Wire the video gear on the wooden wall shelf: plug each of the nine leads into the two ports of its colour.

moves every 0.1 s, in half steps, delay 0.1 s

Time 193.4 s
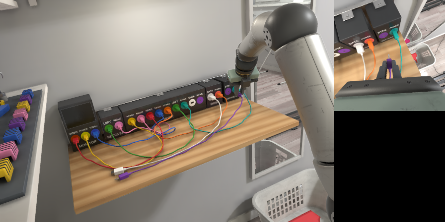C524 R559599503493587549599500513014e559521388

R502518527502470501500
R502516527500476500500
R497512523500484500500
R497506518500492500500
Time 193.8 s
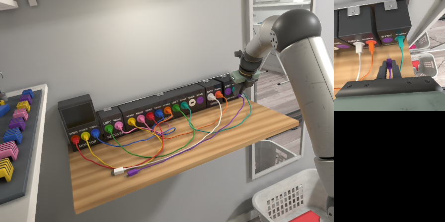C524 R559603510482587547593500536014e565525396

R495502511
hold
hold
hold
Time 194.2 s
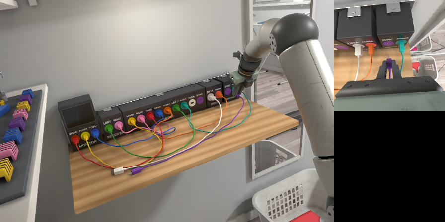C524 R558604512480587546592500539014e565527399

hold
R497500507
R494500515
R492500525
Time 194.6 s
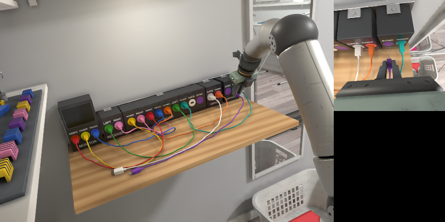C524 R558603513480587546592500539014e565527399

R489498530
R490500528
R490500524
R492498518
